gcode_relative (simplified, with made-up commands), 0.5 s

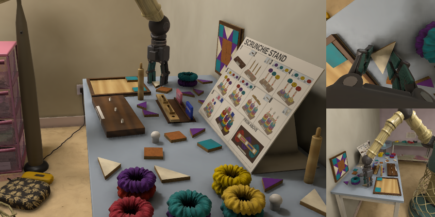R 835 -304 23, 0 0 -100, 7 -100 0, 48. Base. Camera -401 -1176 474, 77 52 -36, 57 -82 3

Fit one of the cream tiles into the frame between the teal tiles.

G91 G1 X-0.7 Y0.8 Z14.7 A0.0 B0.0 C0.5 S40.5
